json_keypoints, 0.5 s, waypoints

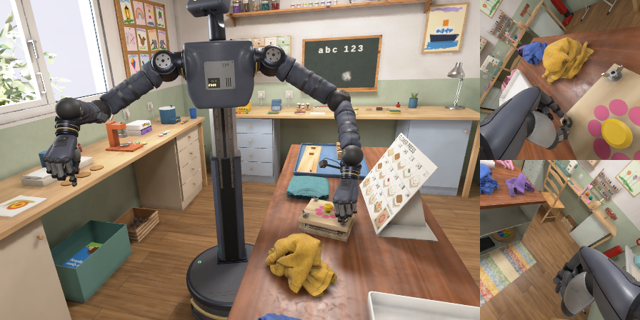R 578 -445 294, 0 -1 -100, 100 0 0, 0, tips 21 44 80, 17 48 125, 6 43 74, -10 40 66, -22 39 60. L 537 389 77, 9 13 -99, -77 63 1, 9, tips 14 -29 124, 15 -63 125, 6 -44 75, -10 -40 66, -22 -39 60. Base. Camera 1413 5 629, -94 4 -34, 6 100 -5
{"right": {"points": [577.8, -444.7, 414.2, 567.8, -445.4, 294.2, 587.8, -445.4, 294.2], "thumb": [20.8, 44.2, 80.5], "index": [17.2, 48.0, 124.6], "middle": [6.2, 43.4, 74.4], "ring": [-10.2, 40.2, 66.3], "little": [-21.9, 39.0, 59.8]}, "left": {"points": [525.4, 373.5, 195.1, 525.7, 398.2, 76.8, 547.9, 380.0, 76.5], "thumb": [13.8, -29.5, 123.7], "index": [15.3, -62.5, 124.8], "middle": [5.8, -43.8, 74.6], "ring": [-9.9, -40.0, 66.1], "little": [-21.6, -38.7, 59.5]}, "base": [0.0, 0.0, 0.000]}

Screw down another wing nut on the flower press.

{"right": {"points": [578.0, -444.8, 414.0, 567.9, -445.5, 294.0, 587.9, -445.5, 294.0], "thumb": [20.7, 44.1, 80.4], "index": [16.9, 47.8, 124.7], "middle": [6.1, 43.8, 74.0], "ring": [-10.4, 39.6, 67.0], "little": [-21.8, 39.0, 59.7]}, "left": {"points": [538.3, 380.6, 211.1, 524.9, 388.6, 91.4, 551.6, 388.0, 91.3], "thumb": [15.2, -31.8, 124.0], "index": [15.1, -60.9, 124.9], "middle": [5.7, -43.6, 74.4], "ring": [-10.0, -40.1, 66.3], "little": [-21.0, -39.1, 59.3]}, "base": [0.0, 0.1, 0.000]}
